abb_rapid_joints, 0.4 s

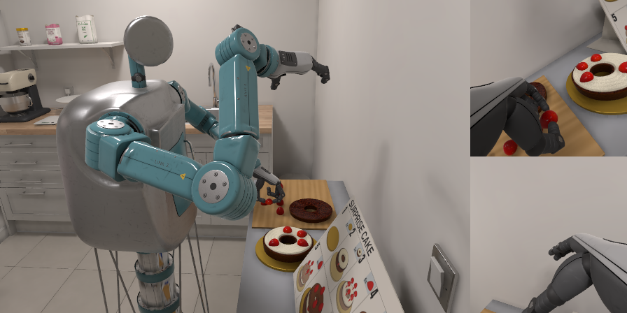R joints 80 31 -30 121 63 -87 86, 446 -57 560, 15 77 -62, 98 -3 20, 96, tips 15 -12 123, 21 106 124, 4 106 125. L joints 18 62 -50 126 22 -49 68, 373 208 77, 0 -28 -96, -100 7 -2, 13, tips 18 -27 107, 18 -65 108, 7 -45 65. Torso joints 443. Base. Camera 381 -948 716, -10 93 -37, 100 9 -4
T_ROB_R: MoveAbsJ [79.7,31.1,-30.5,120.7,63.1,-86.5,86.3], vmax, fine, tool0;
T_ROB_R: g_MoveTo 96.0;
T_ROB_R: Set_thumb [15.0,-12.0,123.1];
T_ROB_R: Set_index [21.2,105.6,124.3];
T_ROB_R: Set_middle [4.0,106.3,125.3];
T_ROB_L: MoveAbsJ [17.8,61.8,-50.4,126.1,22.2,-49.5,67.6], vmax, fine, tool0;
T_ROB_L: g_MoveTo 13.5;
T_ROB_L: Set_thumb [17.7,-26.5,106.9];
T_ROB_L: Set_index [17.7,-65.2,107.9];
T_ROB_L: Set_middle [6.6,-44.7,65.2];
Set_torso [442.7];
Set_base [0.0,0.0,0.0];

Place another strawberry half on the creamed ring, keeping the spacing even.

T_ROB_L: MoveAbsJ [15.6,45.1,-49.6,128.5,5.2,-74.1,81.9], vmax, fine, tool0;
T_ROB_L: g_MoveTo 9.6;
T_ROB_L: Set_thumb [16.7,-28.5,104.9];
T_ROB_L: Set_index [17.7,-62.2,106.9];
T_ROB_L: Set_middle [6.6,-43.7,66.2];
